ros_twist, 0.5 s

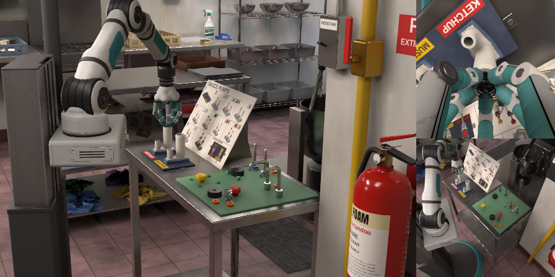R 305 582 137, 0 0 -100, 93 37 0, 20, tips 0 -19 146, 17 -6 146, 11 15 146, -11 14 146, -18 -6 146. Base. Camera 297 -1760 756, 7 96 -28, 100 -7 0

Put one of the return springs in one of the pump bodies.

twist: {linear: {x: -0.001, y: 0.000, z: -0.003}, angular: {x: 0.00, y: 0.00, z: 0.00}}
gripper: {position: 0.025}
thumb: {thumb_x: 0.000, thumb_y: -0.015, thumb_z: 0.006}
index: {index_x: 0.015, index_y: -0.003, index_z: 0.006}
middle: {middle_x: 0.009, middle_y: 0.014, middle_z: 0.006}
ring: {ring_x: -0.012, ring_y: 0.016, ring_z: 0.008}
little: {little_x: -0.018, little_y: -0.004, little_z: 0.007}
cmd_vel: {linear: {x: 0.000, y: 0.000}, angular: {z: 0.000}}
